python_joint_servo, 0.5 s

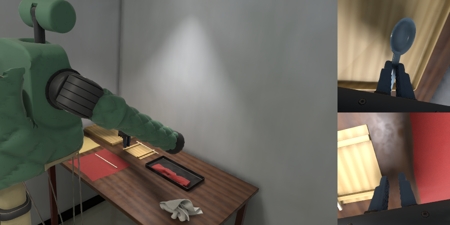R joints 57 10 -86 89 58 -87 -12, 666 179 76, -1 0 -100, -100 -1 1, 18. L joints 23 41 -25 93 42 -86 -69, 792 439 90, 21 -1 -98, 98 1 21, 9. Torso joints 856. Base. Camera -443 -1088 957, 71 60 -35, 67 -74 9
right.servo_j([1.003, 0.183, -1.507, 1.552, 1.011, -1.515, -0.214])
right.gripper.move(0.018)
left.servo_j([0.403, 0.722, -0.431, 1.631, 0.734, -1.507, -1.198])
left.gripper.move(0.009)
torso.move(0.856)
base.move(0.000, 0.000, 0.000)

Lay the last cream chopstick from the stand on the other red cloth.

right.servo_j([1.048, 0.157, -1.477, 1.361, 1.056, -1.464, -0.367])
left.servo_j([0.402, 0.723, -0.431, 1.632, 0.733, -1.507, -1.198])
left.gripper.move(0.007)
